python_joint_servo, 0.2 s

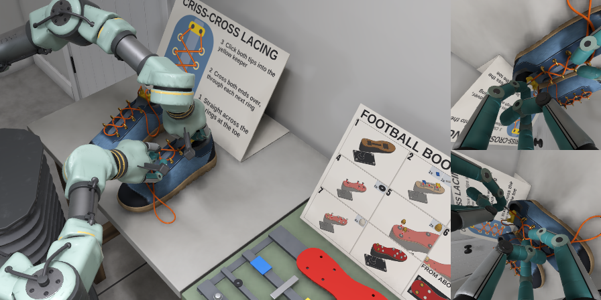R joints 97 40 -93 129 -146 58 60, 507 -7 136, 55 62 -55, -56 -22 -80, 18, tips 0 24 114, 12 6 146, -11 7 147. L joints 120 -7 -123 60 -104 114 -132, 583 32 158, 15 41 -90, -83 -43 -34, 10, tips 0 -28 100, 5 -3 145, -4 -3 145. Torso joints 198. Base. Camera 533 -887 1000, 10 71 -70, 99 -14 0
right.servo_j([1.695, 0.701, -1.629, 2.258, -2.556, 1.004, 1.041])
right.gripper.move(0.018)
right.move_thumb(0.000, 0.024, 0.114)
right.move_index(0.012, 0.006, 0.146)
right.move_middle(-0.011, 0.007, 0.147)
left.servo_j([2.093, -0.129, -2.143, 1.039, -1.823, 1.985, -2.304])
left.gripper.move(0.010)
left.move_thumb(0.000, -0.028, 0.100)
left.move_index(0.005, -0.003, 0.145)
left.move_middle(-0.004, -0.003, 0.145)
torso.move(0.198)
base.move(0.000, 0.000, 0.000)

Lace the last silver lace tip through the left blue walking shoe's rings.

right.servo_j([1.695, 0.701, -1.629, 2.258, -2.555, 1.003, 1.041])
right.gripper.move(0.019)
left.servo_j([2.130, -0.085, -2.116, 1.076, -1.830, 1.944, -2.293])
left.gripper.move(0.021)
left.move_index(-0.014, -0.001, 0.133)
left.move_middle(0.014, -0.001, 0.134)
